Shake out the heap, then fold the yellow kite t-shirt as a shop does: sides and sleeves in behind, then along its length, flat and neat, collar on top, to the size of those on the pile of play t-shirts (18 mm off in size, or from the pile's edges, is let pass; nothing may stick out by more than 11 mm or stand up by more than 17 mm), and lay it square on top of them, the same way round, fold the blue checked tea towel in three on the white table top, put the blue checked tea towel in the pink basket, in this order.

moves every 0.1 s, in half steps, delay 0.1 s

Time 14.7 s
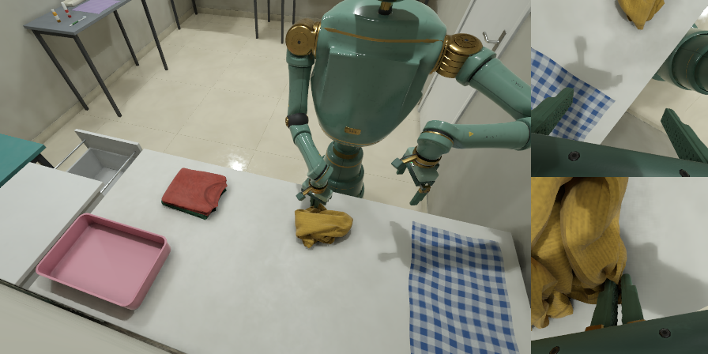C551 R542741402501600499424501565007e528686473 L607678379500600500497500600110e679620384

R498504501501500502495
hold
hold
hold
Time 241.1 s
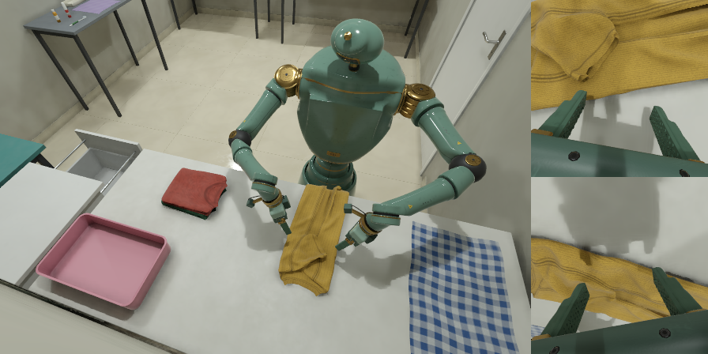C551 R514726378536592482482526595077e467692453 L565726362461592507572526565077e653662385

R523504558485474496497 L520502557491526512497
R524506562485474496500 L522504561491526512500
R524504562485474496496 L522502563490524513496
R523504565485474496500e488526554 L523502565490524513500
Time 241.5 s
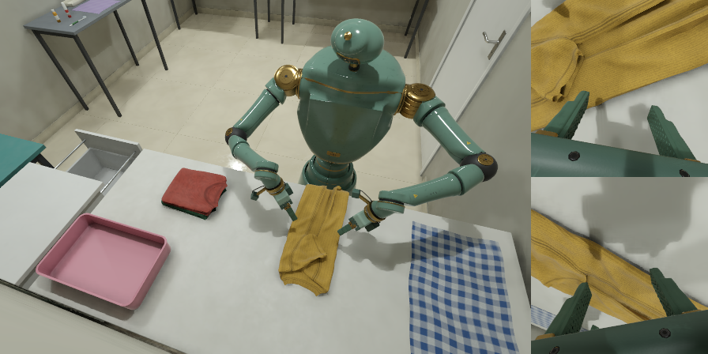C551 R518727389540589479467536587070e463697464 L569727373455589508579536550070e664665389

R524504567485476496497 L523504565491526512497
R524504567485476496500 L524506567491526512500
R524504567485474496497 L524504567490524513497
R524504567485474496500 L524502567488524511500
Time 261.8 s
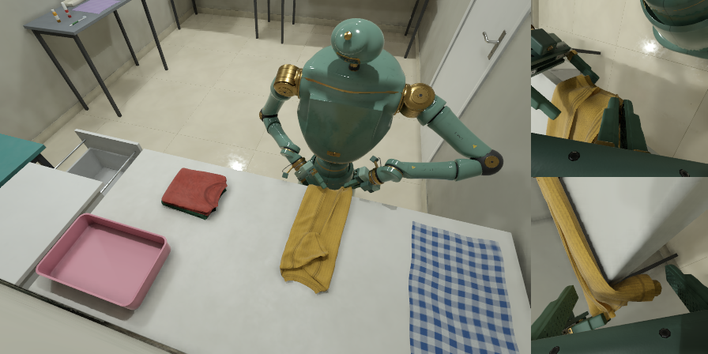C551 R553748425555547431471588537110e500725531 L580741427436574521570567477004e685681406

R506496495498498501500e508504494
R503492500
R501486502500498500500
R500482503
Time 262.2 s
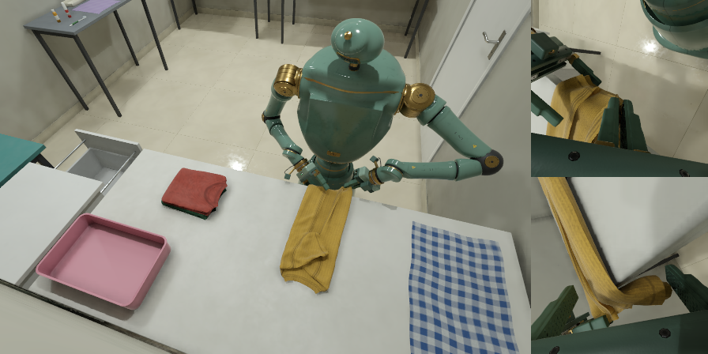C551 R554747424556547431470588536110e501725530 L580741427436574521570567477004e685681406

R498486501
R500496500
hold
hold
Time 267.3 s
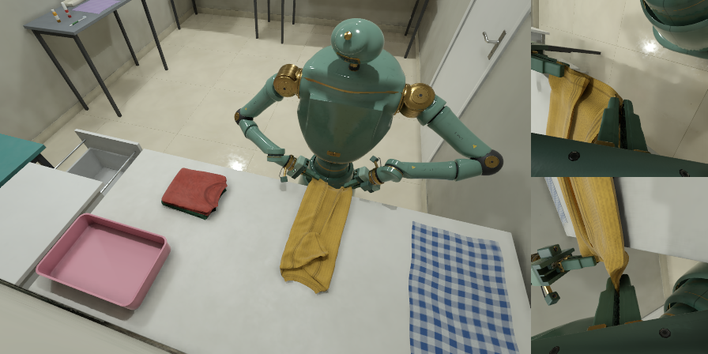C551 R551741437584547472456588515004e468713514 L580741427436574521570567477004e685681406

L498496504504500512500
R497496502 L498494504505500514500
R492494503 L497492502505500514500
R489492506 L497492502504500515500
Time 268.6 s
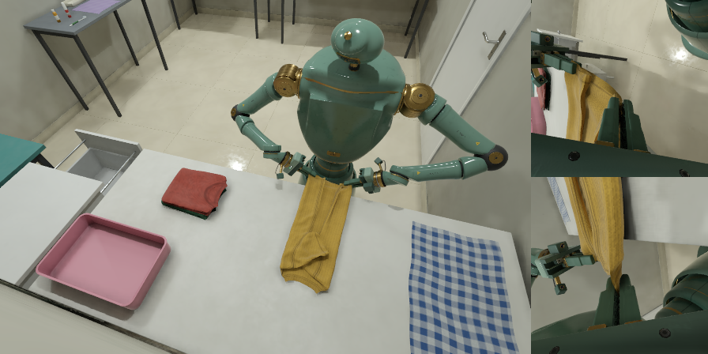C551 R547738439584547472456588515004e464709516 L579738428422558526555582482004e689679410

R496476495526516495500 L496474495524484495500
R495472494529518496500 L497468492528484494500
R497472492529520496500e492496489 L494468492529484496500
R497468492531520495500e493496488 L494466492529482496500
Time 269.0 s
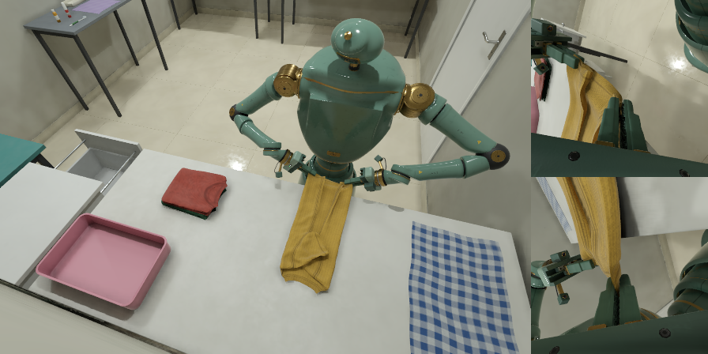C551 R546733437582549471461585535003e462707514 L579732427422556528558581501004e690676410

R496468491530518493500 L496466491528482494500
R496468491530518493500 L496466491528484494500
R496466491531518495500 L494466489528484494500
R494464489528518491500 L493462488528484494500
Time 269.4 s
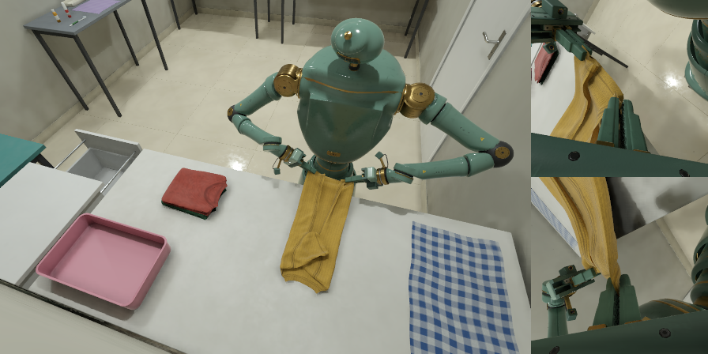C551 R545725435580553470473575561003e459705509 L577724424421553530560575528004e690673409

R494462489526516488500 L493460488528482494500
R495462486526516485500 L492460486528482494500
R494460485526516485500 L494460485529484496500e501480494
R492458483525516487500 L492458483528484497500
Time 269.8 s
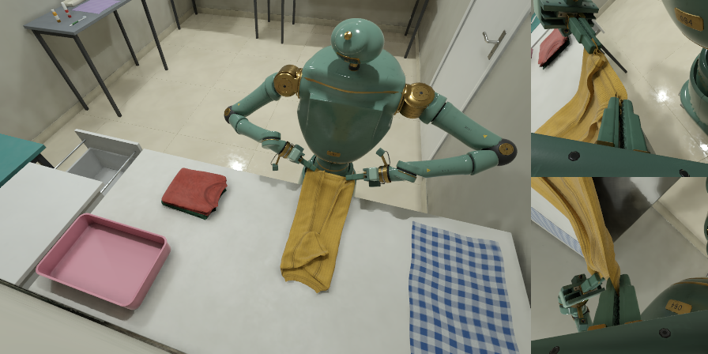C551 R544718432581551470487565575003e457702505 L576717422419551530559565548004e691669408

R492458483525516487500 L492456483526484495500
R494458485525516487500 L494456485528484494500
R495458486524514485500 L494458485526484495500
R494458485522514486500 L494458485526486495500
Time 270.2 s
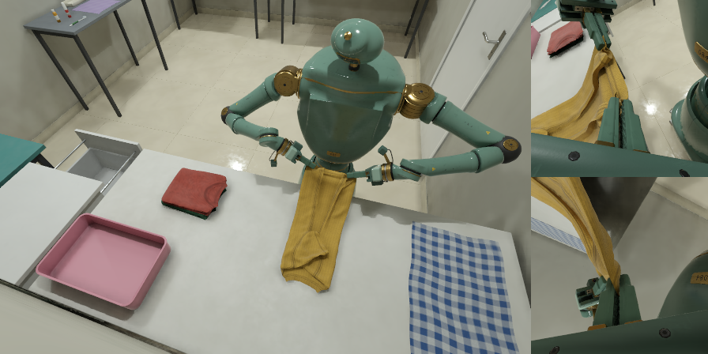C551 R543709428582548469503550586003e454699500 L575708418418548531554551567004e691666408

R494458485522512489500 L492456486524488495500
R495458486520510490500 L492456486521488495500
R493458488520510490500 L493456488521488495500
R494456489520512490500 L495456486522488496500
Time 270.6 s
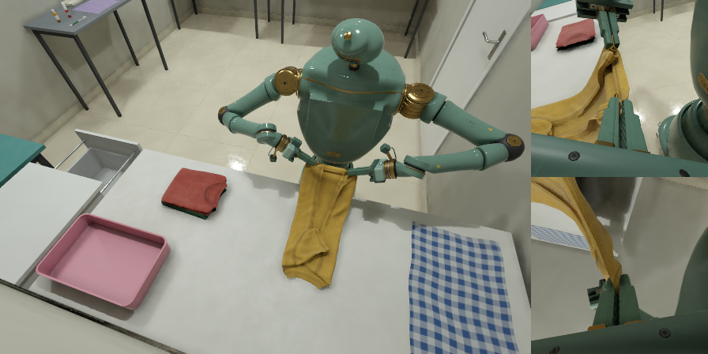C551 R541699425584546469515535592003e452695495 L573698415417546531549535580004e690662407

R496456488521512492500 L495456486522488496500
R496456488520510490500 L495456486524488495500
R494460489518510491500 L494458489521490495500
R495474494511506494500 L496474495512494496500
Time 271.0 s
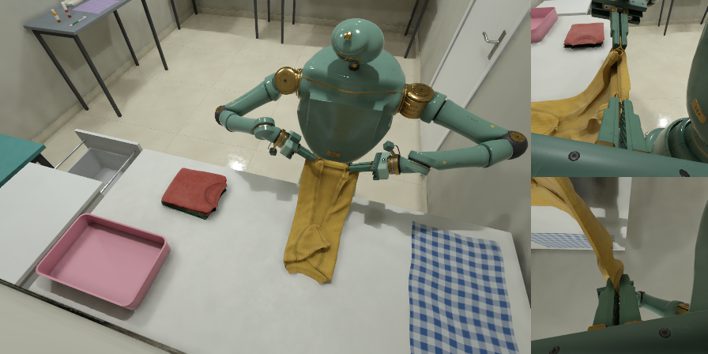C551 R540690422584544469525519595003e450690490 L572689412416544531543519588004e690659406

R499490498 L499490498e502488499
L500498500
hold
hold
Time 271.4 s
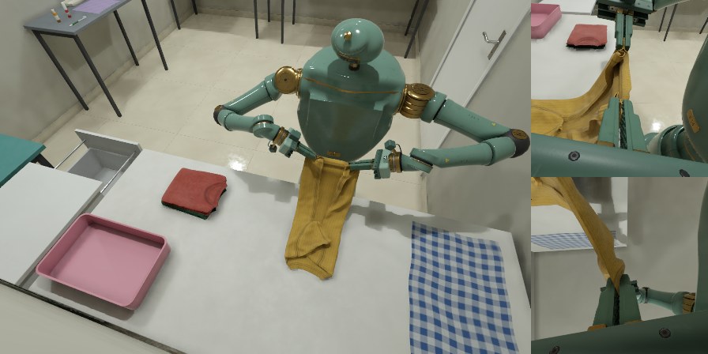C551 R540688422584544469527516595003e450690490 L572687411416544531542516590004e690658405

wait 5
B501500500
B505500501
B511500501
R500500497503500500500 B517500501
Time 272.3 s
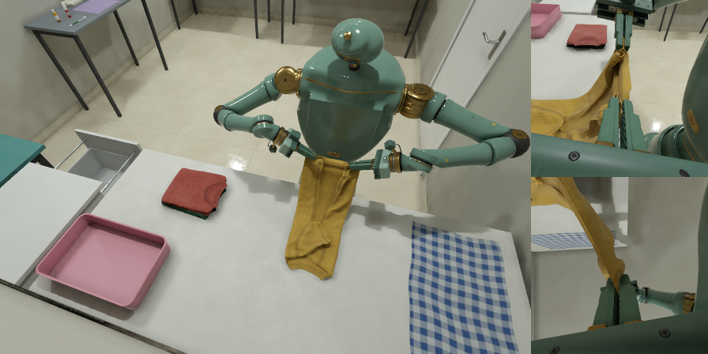C551 R540687420584544469527516595003e449690487 L571687410416544531541516590004e689658403

B520500501
B522500502
B521500502
B516500501
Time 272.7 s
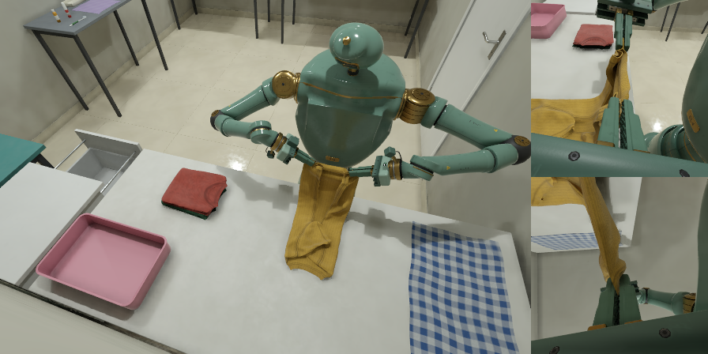C551 R537688411584544470526515595003e446690478 L569687401416544531541516590004e687658395

B511500501
hold
hold
hold
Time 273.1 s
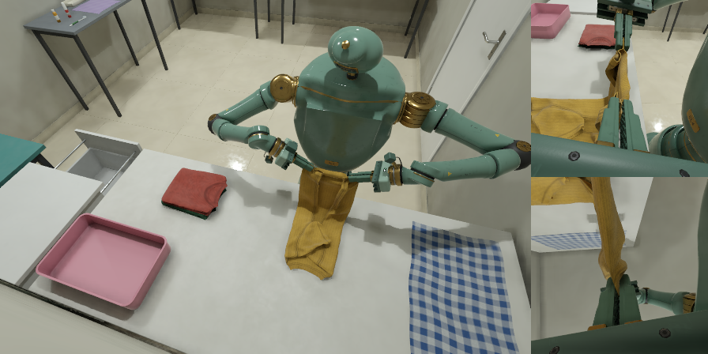C551 R536688408584544470526515595003e445690475 L568687398416544531541516590004e686658393

hold
hold
hold
hold
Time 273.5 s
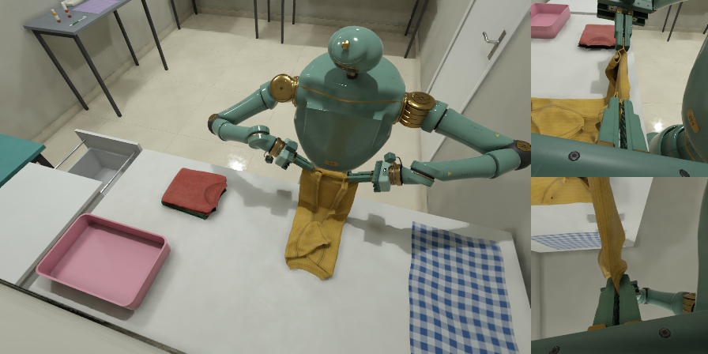C551 R536688408584544470526515595003e445690475 L568687398416544531541516590004e686658393

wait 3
R489500476508504497500 L490500473508496497500
R479500448515508494500 L478500447515492494500
R475500436518510494500 L474500435518492494500
R476500441518512494500 L476500438518492494500
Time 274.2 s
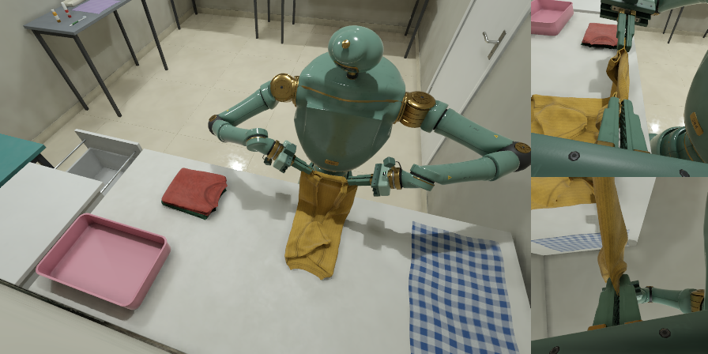C551 R533688401585544470530507595003e446690470 L565687390416544531538508592004e681658388

R480500445518512494500 L478500444518490494500
R481502447516512495500 L480500445517490492500
R482502449515510494500 L482502449517492492500
R481502451518510494500 L483502450518490494500
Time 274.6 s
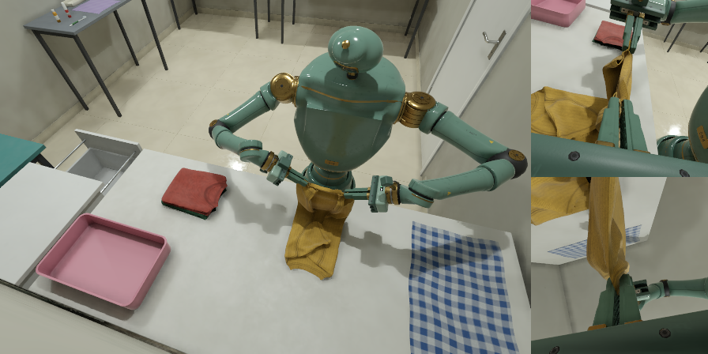C551 R528688388584544469538494592003e448690463 L560687378416544532533494594004e674659383

R483506453521512495500 L484508452518488491500e472514483
R485514454522514496500 L485514454520488490500e471520484
R485524456524514495500 L486526458522486489500e472528486
R487534460524514495500 L487534460520486487500e472534489
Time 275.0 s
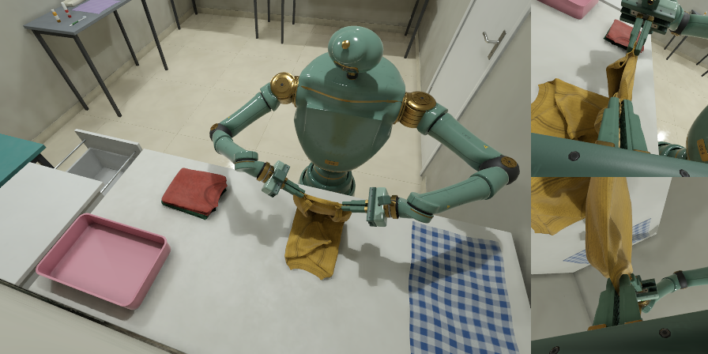C551 R525691378583545468545478587003e450689457 L556690367417545532524478594004e668663380

R487542462524514495500 L489544461520486487500e473534490
R487548462524514495500 L488550464522486489500e470528490
R489554466524514495500 L491556467522486489500e471532491
R490554470522512496500 L490554470520488487500e471532494
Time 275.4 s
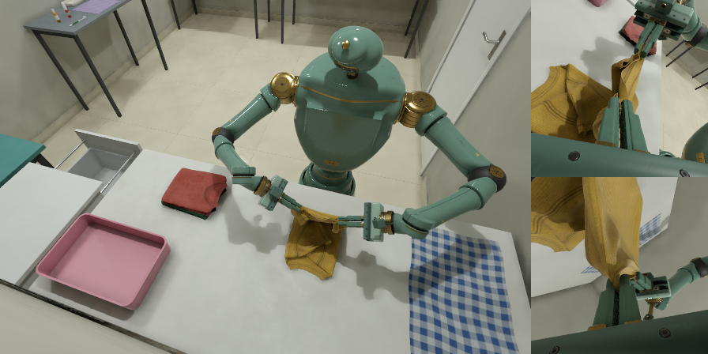C551 R522700370582547469551461576003e453692453 L554700359417547532513461591004e661671377

R494534482514508499500 L494534482511492492500
R498510494 L499510496503496498500
R498500501500502500500
R500498503 L501498502
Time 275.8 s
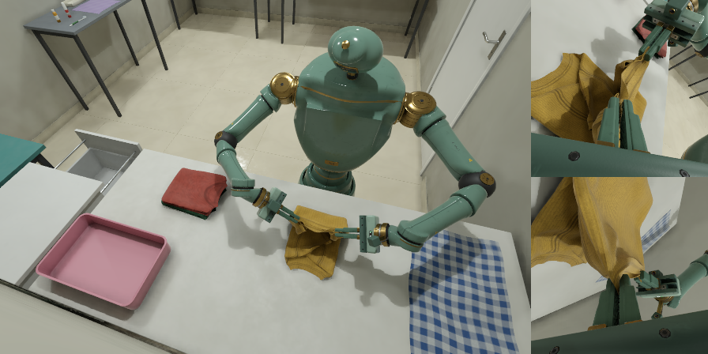C551 R521707366582549469554454570003e455692451 L553706356418548531506454588004e659673377

hold
hold
hold
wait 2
R499496496502500499500 L499496498502498499500
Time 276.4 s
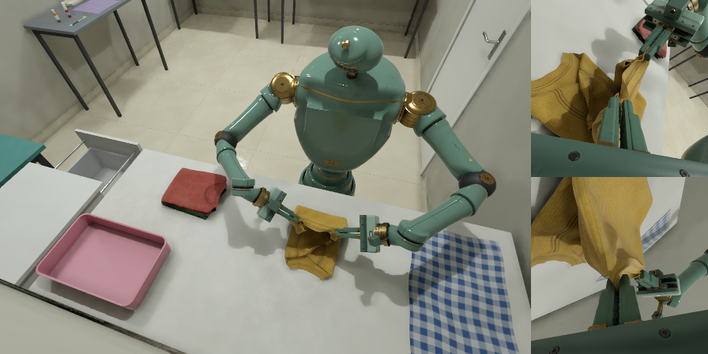C551 R521707366582549469554454570003e455692452 L553706356418548531506454588004e659673377

R498490491504502499500 L498490494503498498500
R497488490506504498500 L497488490506498498500e490504497
R497488490506504498500 L496486488506496498500e490508497
R496486488504502499500 L495486486504496499500
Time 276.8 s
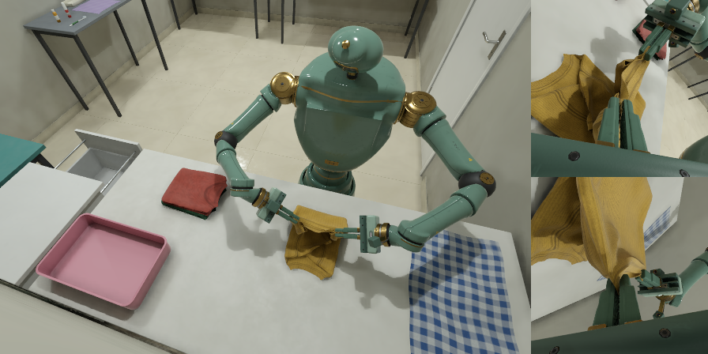C551 R520705364582549469555451568003e455691449 L552704354418548531504451587004e658674377

R496484488504502499500 L495484486504498499500
R496484488505502496500 L495484486505498496500
R496486488505504496500 L496484488505496496500
R496488488504504499500 L497486490504496499500e492504499
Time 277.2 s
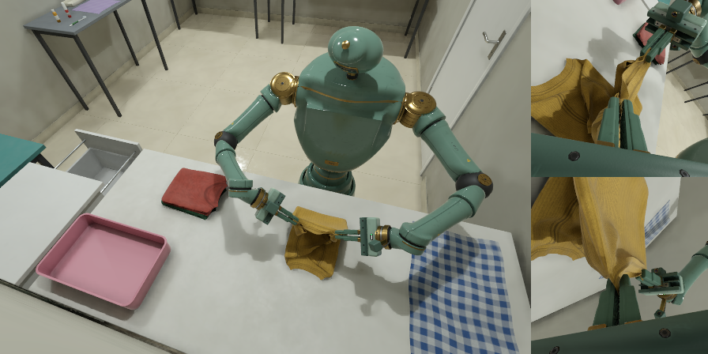C551 R519702362582548469555448565003e456689447 L551701351419549531502448585004e655672375

R497490492504502499500 L497490492504498499500e493510500
R499492496 L499494496e494506499
hold
hold
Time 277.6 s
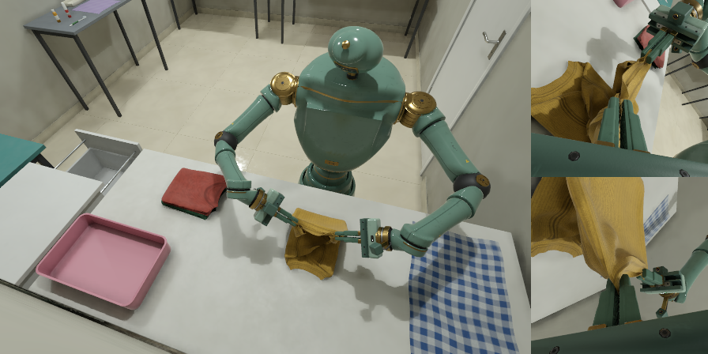C551 R519700360582548469556446563003e456688445 L550699349418548531500446584004e654673375

hold
hold
R498502494499508488500 L498504494507492510500
R496506488499514478500 L496506488513486518500e504546515
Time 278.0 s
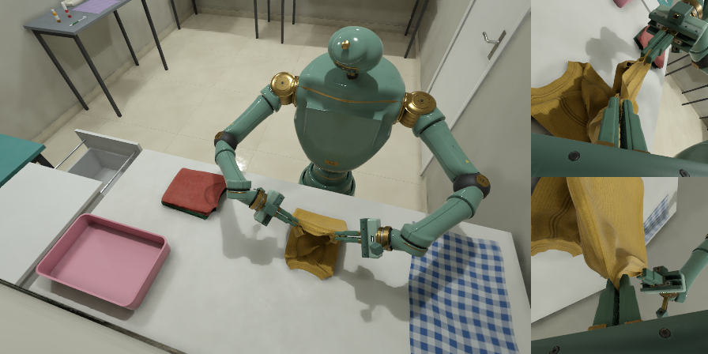C551 R519700359583546467555445562003e456689446 L550699349416546531500445583004e654675376

R496508485498514474500 L496508485515486521500e500560520
R496506485497514472500 L495508484514486522500e498560521
R495506484497514472500 L494508485515486524500e497558522
R494506485497514472500 L495508486517486522500e492556523
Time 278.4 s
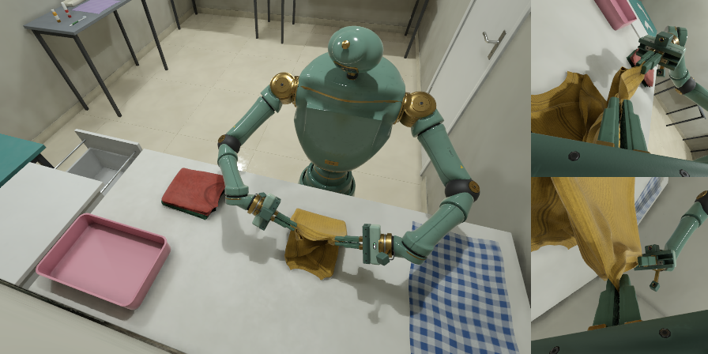C551 R518702356586528458550435558003e459697449 L549701345408528526502436577004e654687380

R494508485497514472500 L496510485515486521500e487556527
R495510484497514472500 L495510486515486521500e484556529
R494510485498516474500 L494510485517484522500e481556529
R494510485499514476500 L494512485515486521500e479552528
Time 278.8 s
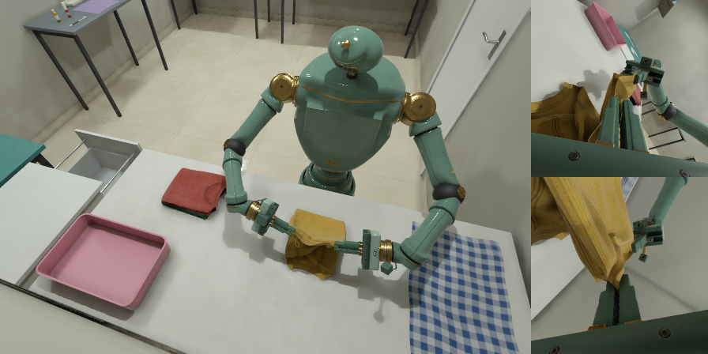C551 R516705352585510448542427555003e464705453 L548704341402510518505427568004e651699386

R494514485504510482500 L495514486514490512500e479534518
R498518487509506488500 L496518488514494502500e480516507
R496520488512502493500 L495520486513498498500e481506501
R496522488512502496500 L496520488514498495500e482506499
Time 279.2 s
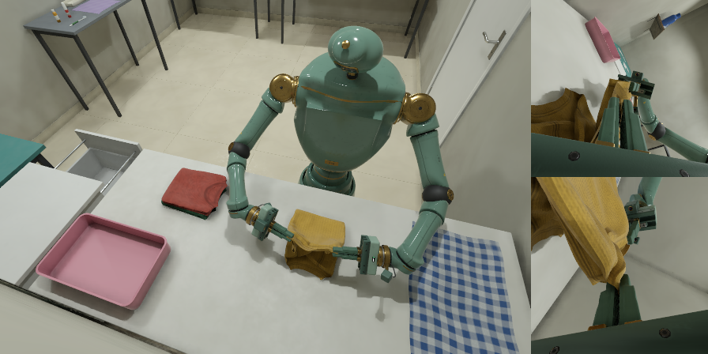C551 R515708349583504444537421548003e467708452 L547707338401504514505421561004e646704388

R495522486512502496500 L496520488514498495500e482506499
R496522488512502493500 L496522488512498496500e480504500
R498522487512502493500 L495524486512498496500e479504498
R498522487512502493500 L494522489512498496500e479504498
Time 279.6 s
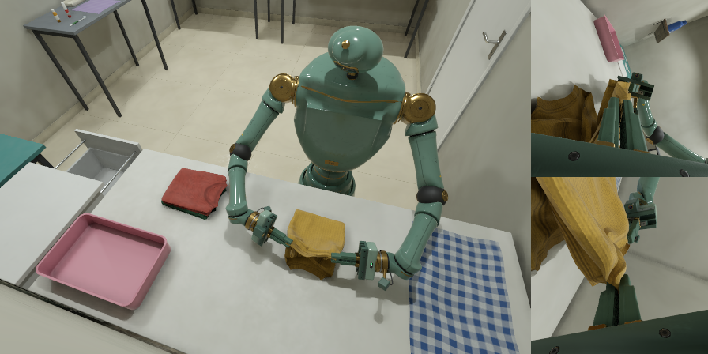C551 R514713346582506444534415541003e469708449 L546713335401506513502415553004e642705388

R497514492 L498512494509498498500
hold
L501500502502500499500
L500500500
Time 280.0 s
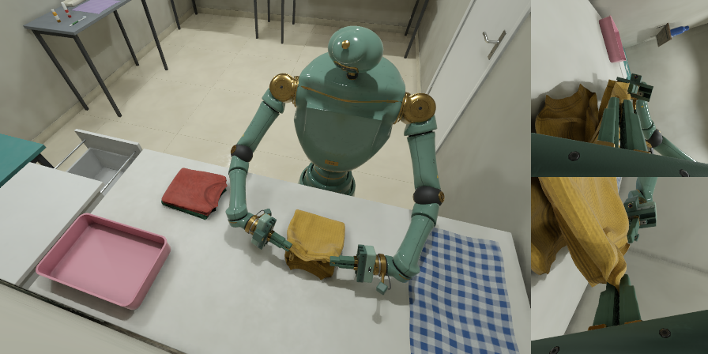C551 R514715345582506443533413538003e470708448 L546714334401506513501413550004e640705388

hold
hold
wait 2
R501498504501496502500 L502498506500504500500
R503498510501492502500 L503498510499508498500
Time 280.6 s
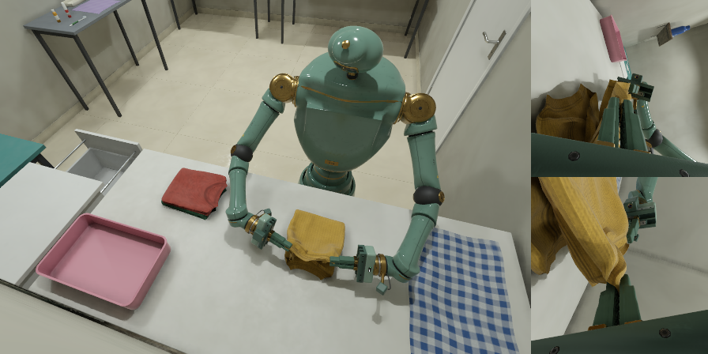C551 R514715345582506444533413538003e469707448 L546714334401507513501413550004e640705388

R502496513501490502500 L502496513499508498500e493502500
R504498515501490502500 L504496515500508497500e494504502
R503498518502490503500 L502498516500510497500e496500498
R503496518502490503500 L502496516498510497500e499496496
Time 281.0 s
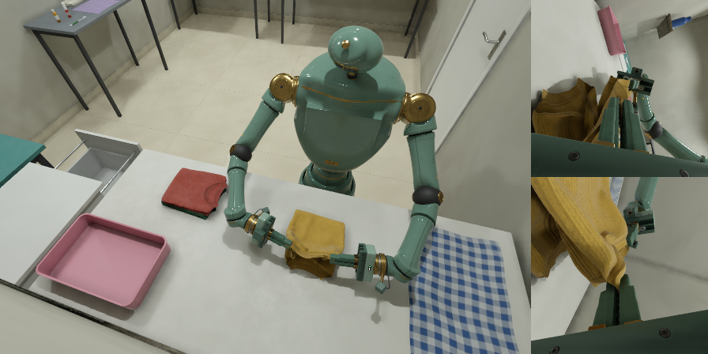C551 R514715348586508450531414539003e468706448 L547714337402508519502413550004e639705388

R502496513500490503500 L502496513499510498500
R503496510500492503500 L504496512499510498500
R503498508e504504499
R501498504500498500500
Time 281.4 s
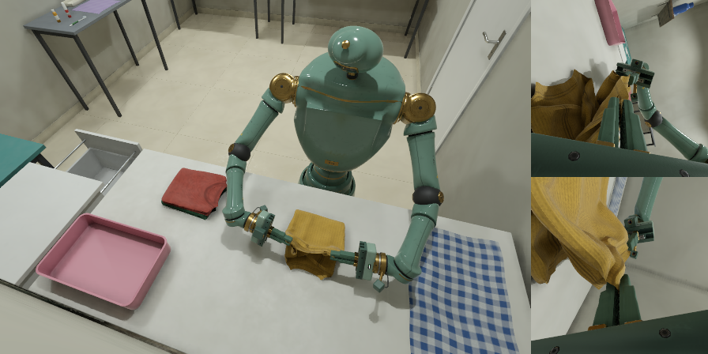C551 R515714350589511455531414541003e468705447 L547714340404510526505414551004e639704387

hold
R500498500
hold
hold
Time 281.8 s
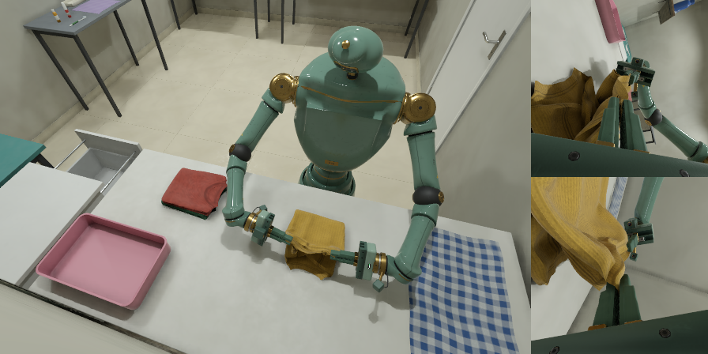C551 R515714351589510456531414541003e468706447 L547714340404510526505414551004e639704387

hold
R503478508489500506500 L502478509490500503500
R505458516478500511500 L505458516476500505500
R508450524474500512500 L509450523472500506500
R510452527474500512500 L509452526473502507500
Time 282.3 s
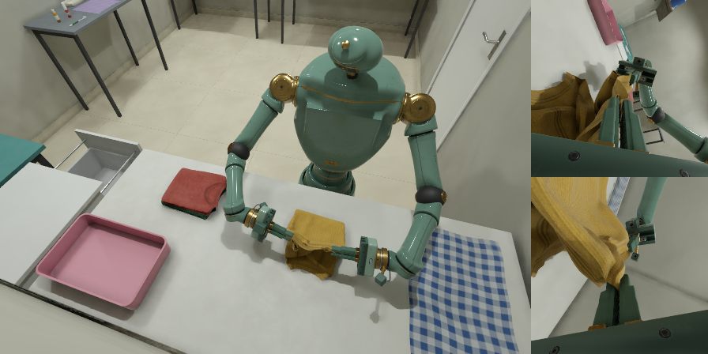C551 R516707353588511454536422552003e466706451 L548707343404511524507422562004e643705388

R510456530474500512500 L510456530472502509500
R509458533474500512500 L511458532472500509500
R513460538474498512500 L512460536472500509500
R514462539474498512500 L514462539472502509500
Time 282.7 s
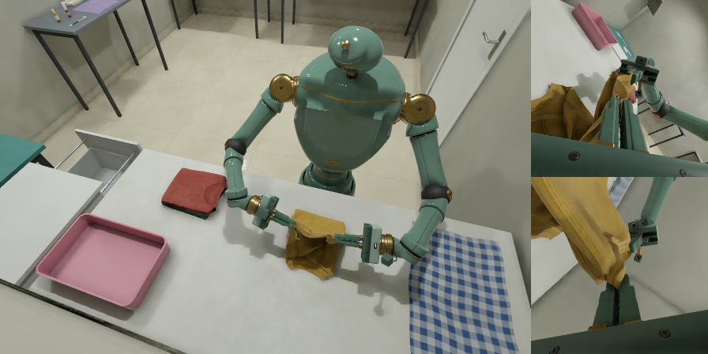C551 R518698360587510452543437565003e462706457 L550698349403510522511437577004e650706391

R515466544471500511500 L515464544470502510500
R515464551467500512500 L517464550470502513500
R518464559467500512500 L518466559468502514500
R522466563468500511500e487506550 L520468565467500512500
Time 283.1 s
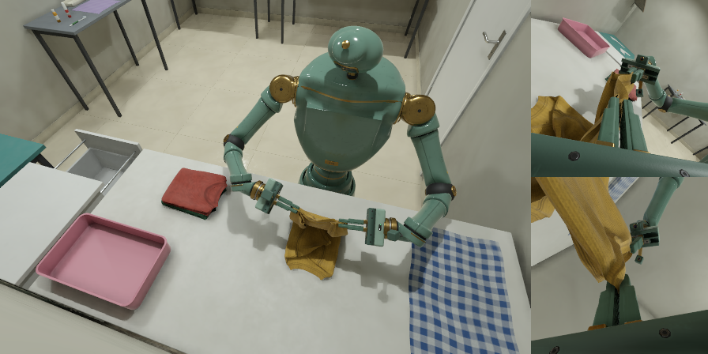C551 R522691371586508450549458577003e460708466 L554690360402508520515458590004e657709397

R523470568468498511500 L523470568470500513500
R522474571467498512500 L521472569470502513500
R524480569467500512500 L521478569468502514500
R522486563468500511500 L520488565468502514500
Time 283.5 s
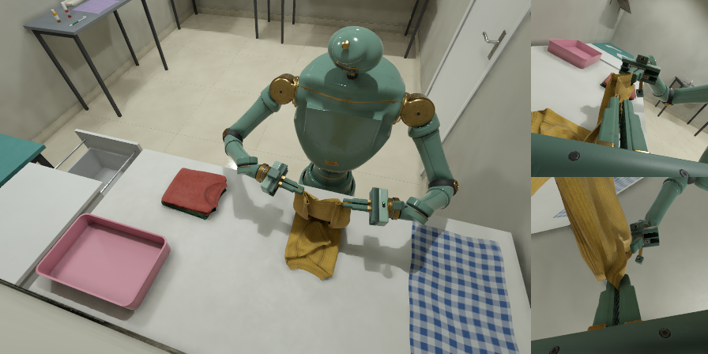C551 R527686385586504448551482584003e458709478 L559685374402503518517482597004e664713406

R520496560473498507500 L520496560473502510500
R519504556479498505500 L519506556480502507500
R519512553482500506500 L518514554485502506500
R518520551485500506500 L516520552485502506500
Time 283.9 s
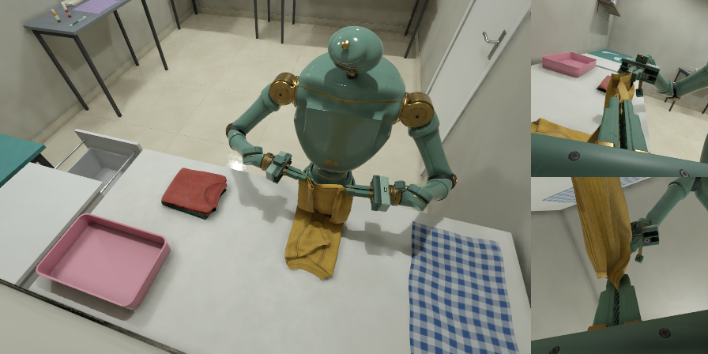C551 R531686397586500448552500586003e461713489 L563686387402500518518499598004e668717417

R517526550485500506500 L515526551483502508500
R516530548484500505500 L516530548483500508500
R516530545484500505500 L515530546483500508500
R515530544485500506500 L515532546485502506500
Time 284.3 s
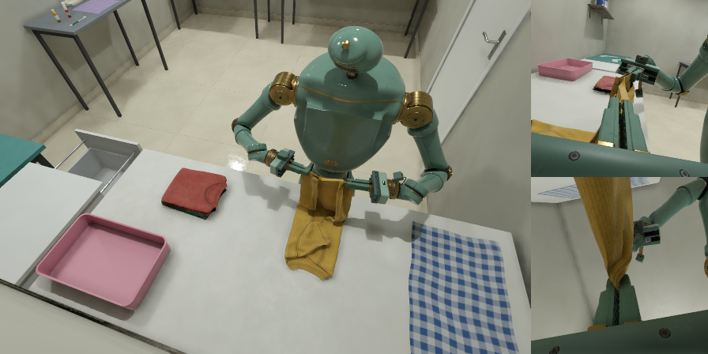C551 R535693408586497449551512585003e468716503 L567692397402497518518512598004e671721432

R514532542491500504500 L515532546490502503500
R514534539 L514534542
R514538539 L513538540
R513542538 L511542539
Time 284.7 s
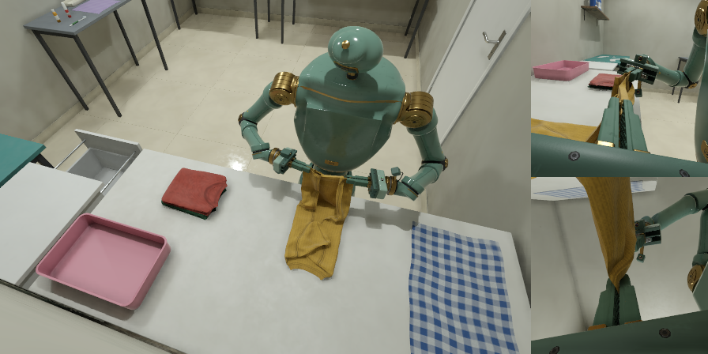C551 R538700417586497449551517584003e474716514 L570700406402497519518517597004e673721445

R512544536 L513544538
R511542532 L512542533
R507528520 L505528521
L502510509
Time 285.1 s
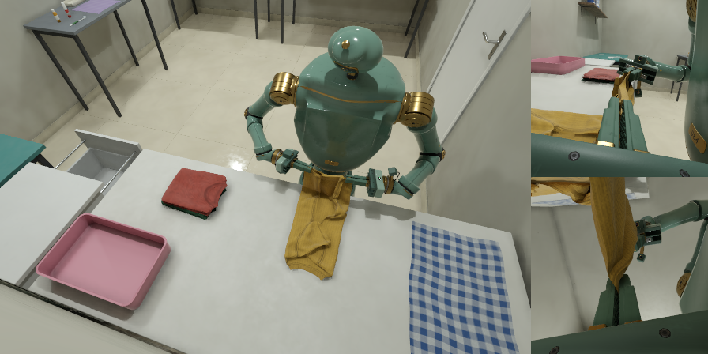C551 R540709424586497449551517584003e481715523 L572708413402497519518517597004e674720455

hold
R500500500498500501500
L500498500
hold
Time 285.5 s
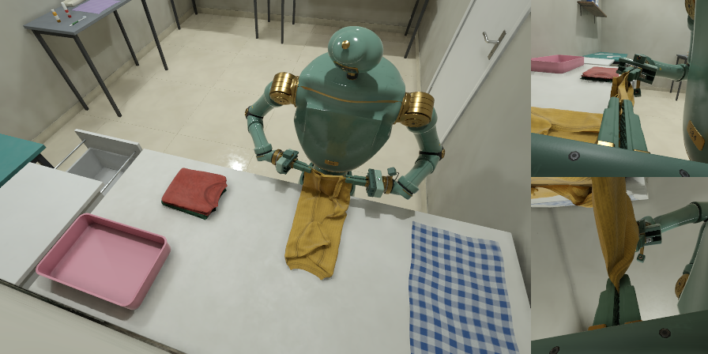C551 R540709424586497449551517584003e481715523 L572708413402497519518517597004e674720455

hold
hold
L500500500
L499500498
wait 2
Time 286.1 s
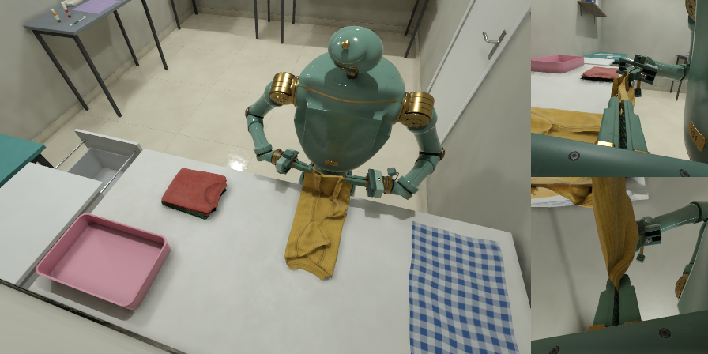C551 R540709423586497449551517585003e481715523 L572708413402497519518517597004e674720455

R500500500
hold
R499500496506500498500 L499500496506498498500
R496500488518502494500 L497502490518498494500
R494502482527502490500 L494504485526498488500
R493504480529502489500 L491504482529498489500
